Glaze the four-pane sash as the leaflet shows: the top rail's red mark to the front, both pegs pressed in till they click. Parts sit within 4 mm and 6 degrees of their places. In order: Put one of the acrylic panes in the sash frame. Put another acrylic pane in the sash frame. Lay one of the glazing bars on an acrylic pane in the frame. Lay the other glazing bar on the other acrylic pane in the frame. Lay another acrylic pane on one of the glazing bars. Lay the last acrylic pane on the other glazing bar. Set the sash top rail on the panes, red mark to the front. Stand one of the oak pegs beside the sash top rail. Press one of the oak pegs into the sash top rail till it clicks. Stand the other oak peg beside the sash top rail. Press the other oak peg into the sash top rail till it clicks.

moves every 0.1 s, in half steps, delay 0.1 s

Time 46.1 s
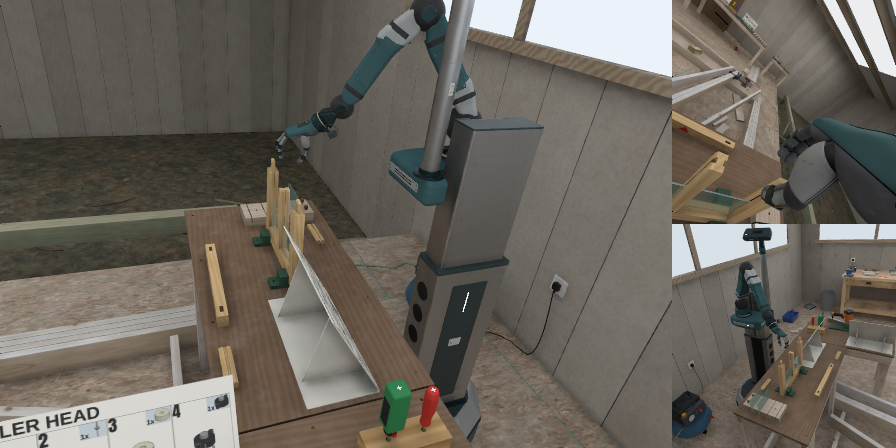C529 R476638608479597507402478505044t515517624i521576625m504577625e567521600

R491490637495536521500
R493492636495534521500
R494492629495532521500
R493494604498524517500
R496496575500516512500
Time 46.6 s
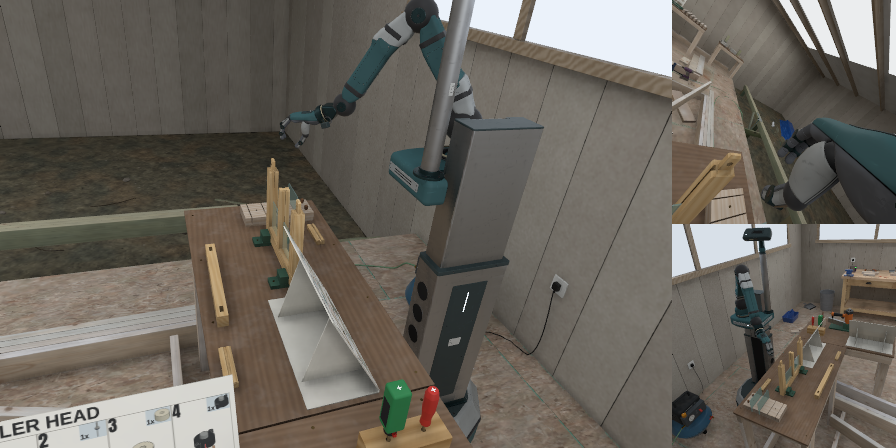C529 R473635637466593509412465533044t515517624i521576625m504577625e564524612

R498498542501510506500
R501498518
hold
R502500504
R501500502500500500500
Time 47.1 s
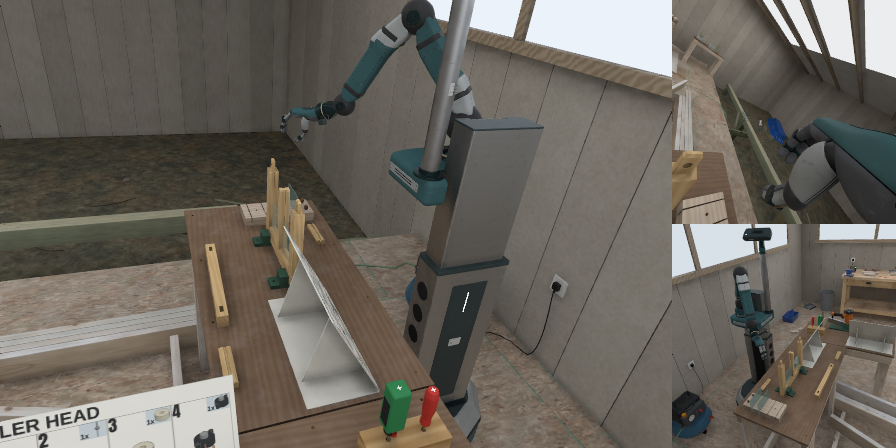C529 R472634650460591512419459542044t515517624i521576625m504577625e563526615

hold
R500500500 B496500500
B485500500
B469500501
B455500501
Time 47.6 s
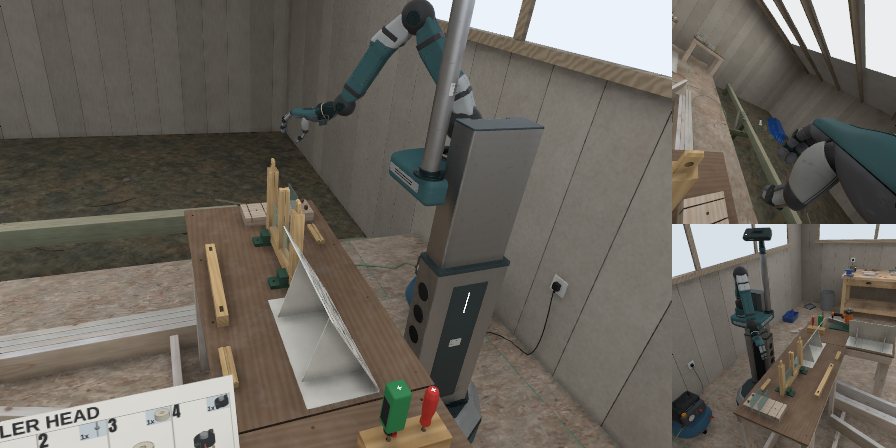C529 R472635649460591512419459542044t515517624i521576625m504577625e564526613

B446500501
B442500501
B443500501
B450500501
B462500501
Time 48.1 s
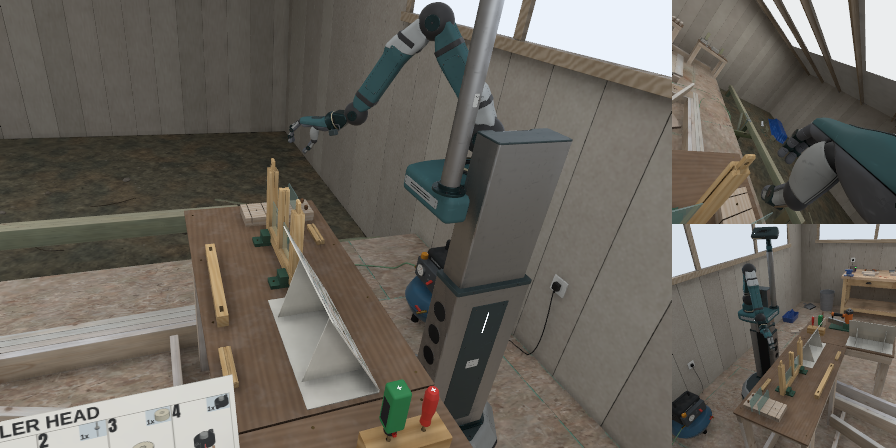C529 R481634626460591512419459542044t515517624i521576625m504577625e573526589

B479500501
B493500505
B500500518
B501500533
R501498493 B501500538
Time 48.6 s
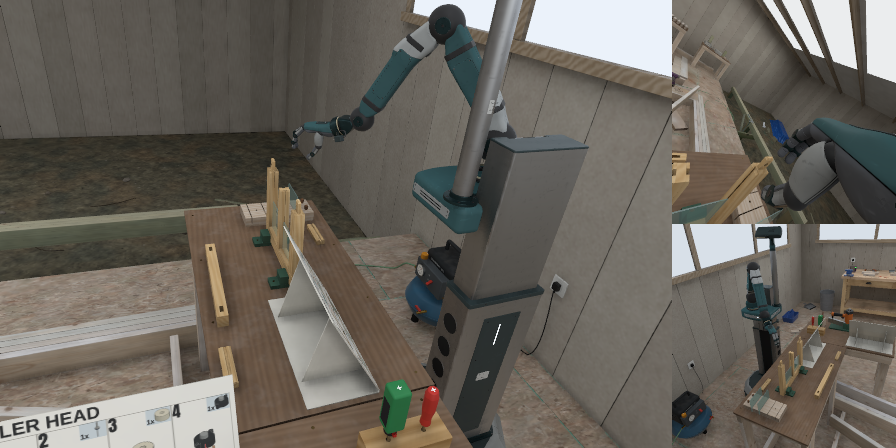C529 R485634612460591512419459541044t515517624i521576625m504577625e576526578

B501500528
hold
R501502506 B500500502
R501500502 B500500501
B500500504
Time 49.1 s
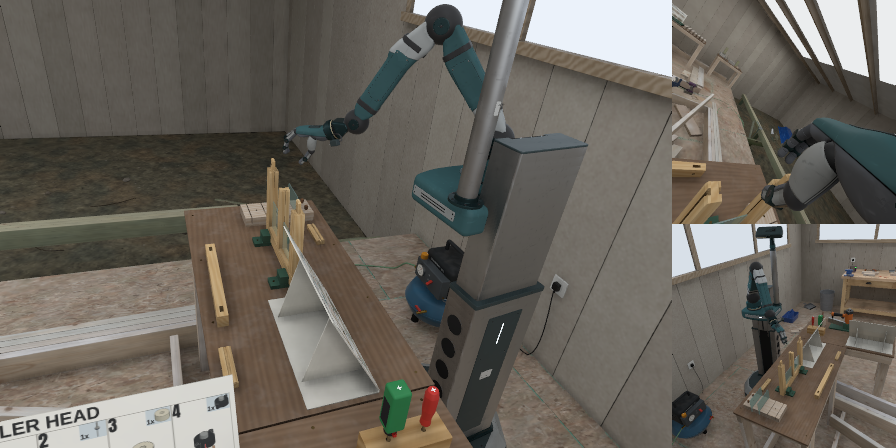C529 R479634600459591508415459534044t515517624i521576625m504577625e574526574

B500500506
B500500508
B500500509
B500500511
B500500512
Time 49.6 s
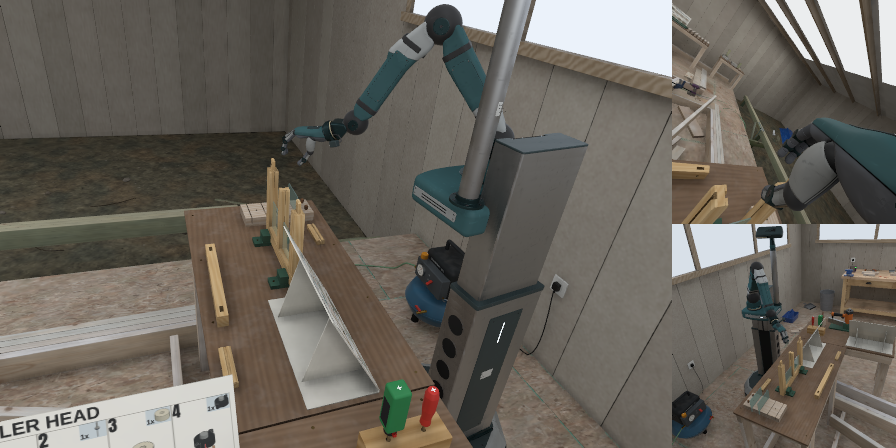C529 R478634596459591507415459532044t515517624i521576625m504577625e573526573

B500500513
B500500514
B500500515
B500500516
B500500517
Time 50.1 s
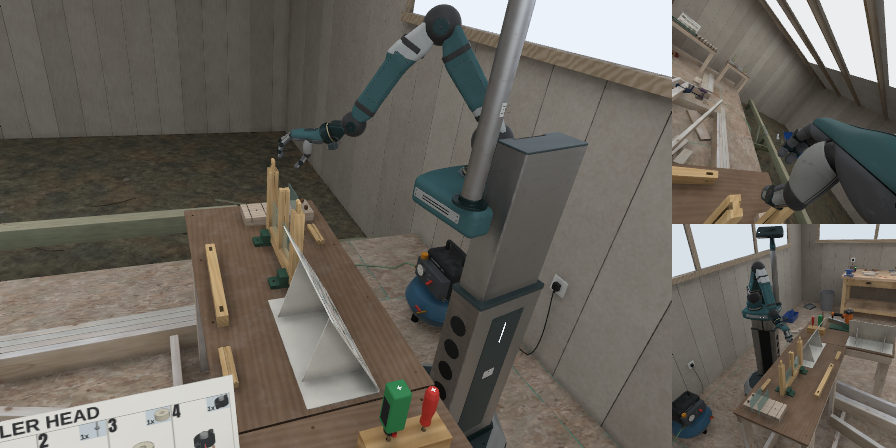C529 R476634589459591505413459528044t515517624i521576625m504577625e572526570

B500500518
B501500518
B501500519
B500500519
B500500519
